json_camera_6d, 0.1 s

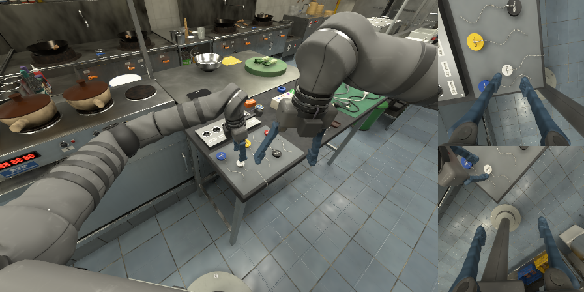R 171 32 431, 0 70 72, 100 2 -2, 124. L 87 26 675, 19 65 74, 28 68 -67, 45. Camera 605, 0 -70 -72
{"right": {"position": [0.171, 0.032, 0.431], "rotation": [0.032, -0.717, 0.697, 0.999, 0.024, -0.022], "gripper": 0.124}, "left": {"position": [0.087, 0.026, 0.675], "rotation": [0.940, -0.337, 0.049, 0.280, 0.683, -0.674], "gripper": 0.045}}

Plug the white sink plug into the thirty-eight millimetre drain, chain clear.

{"right": {"position": [0.171, 0.032, 0.431], "rotation": [0.032, -0.717, 0.697, 0.999, 0.024, -0.021], "gripper": 0.124}, "left": {"position": [0.099, 0.042, 0.705], "rotation": [0.830, -0.528, 0.178, 0.519, 0.615, -0.594], "gripper": 0.045}}
